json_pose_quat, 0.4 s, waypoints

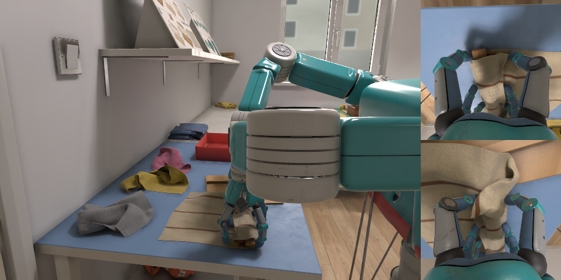R 435 -37 19, 0 1 -100, -71 71 0, 66, tips 0 -40 122, 39 0 122, 0 39 122, -39 0 122. L 427 81 17, -1 0 -100, 71 70 0, 81, tips 0 48 123, 47 0 123, 0 -47 123, -47 0 123. Base. Camera 398 663 371, 17 -95 -24, -98 -18 0
{"right": {"position": [0.435, -0.037, 0.019], "rotation": [0.002, -0.384, 0.923, 0.002], "gripper": 0.066, "thumb": [0.000, -0.040, 0.122], "index": [0.039, 0.000, 0.122], "middle": [0.000, 0.039, 0.122], "ring": [-0.039, 0.000, 0.122]}, "left": {"position": [0.427, 0.081, 0.017], "rotation": [0.004, -0.385, -0.923, -0.001], "gripper": 0.081, "thumb": [0.000, 0.048, 0.123], "index": [0.047, 0.000, 0.123], "middle": [0.000, -0.047, 0.123], "ring": [-0.047, 0.000, 0.123]}, "base": [0.000, 0.000, 0.000]}

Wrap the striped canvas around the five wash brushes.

{"right": {"gripper": 0.082, "thumb": [0.000, -0.046, 0.123], "index": [0.050, 0.000, 0.124], "middle": [0.000, 0.050, 0.123], "ring": [-0.050, 0.000, 0.124]}, "left": {"gripper": 0.079, "thumb": [0.000, 0.046, 0.123]}}
